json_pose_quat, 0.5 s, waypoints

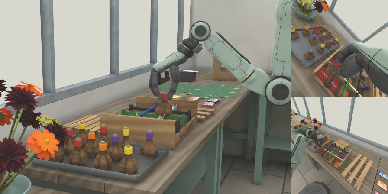R 472 -116 188, 0 0 -100, 97 -24 0, 15, tips 19 37 149, 31 71 150, 8 71 150, -13 51 67. Base. Camera 776 1284 467, -16 -97 -20, -99 16 1
{"arm": {"position": [0.472, -0.116, 0.188], "rotation": [0.002, -0.786, -0.618, -0.001], "gripper": 0.015, "thumb": [0.019, 0.037, 0.149], "index": [0.031, 0.071, 0.150], "middle": [0.008, 0.071, 0.150], "ring": [-0.013, 0.051, 0.067]}, "base": [0.000, 0.000, 0.000]}

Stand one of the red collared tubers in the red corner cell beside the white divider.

{"arm": {"position": [0.472, -0.118, 0.150], "rotation": [-0.002, -0.789, -0.615, 0.000], "gripper": 0.000, "thumb": [0.020, 0.049, 0.146], "index": [0.030, 0.065, 0.148], "middle": [0.008, 0.066, 0.148]}}
